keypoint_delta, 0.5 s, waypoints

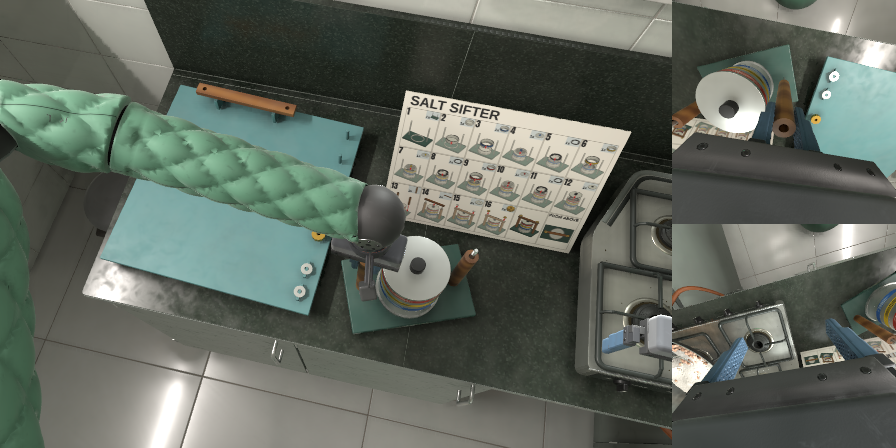R 465 784 109, 0 100 0, -97 0 24, 110. L 52 866 276, 0 100 0, -96 0 29, 25. Camera 1088, 0 93 38, 100 0 0

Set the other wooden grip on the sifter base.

R500500500 L500568500523499493475500507
